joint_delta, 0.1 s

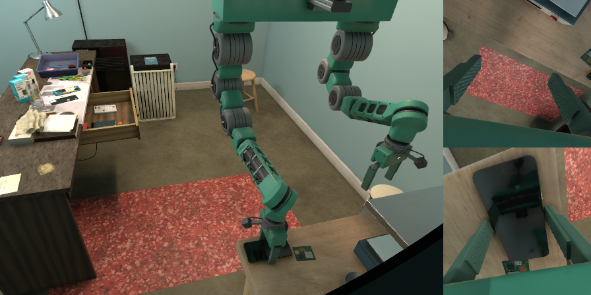R joints -4 -13 60 46 143 113 -123, 485 -202 230, 0 0 -100, -100 0 0, 79. L joints -9 -30 91 54 115 154 139, 430 170 430, 0 0 -100, 26 -97 0, 104. Torso joints 380. Base. Camera 996 -509 1058, -78 20 -60, 21 98 5

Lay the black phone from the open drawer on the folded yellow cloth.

R500495505503497505497508 B500500500
